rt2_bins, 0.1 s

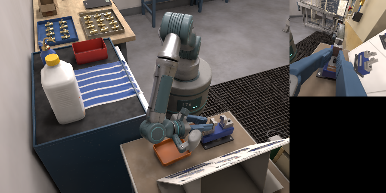R 511 -70 103, -13 94 -30, 99 14 0, 16. Base. Camera 1045 -416 841, -71 12 -69, 19 98 -2

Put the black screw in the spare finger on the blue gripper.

0 129 124 139 120 127 128 209 128 128 128
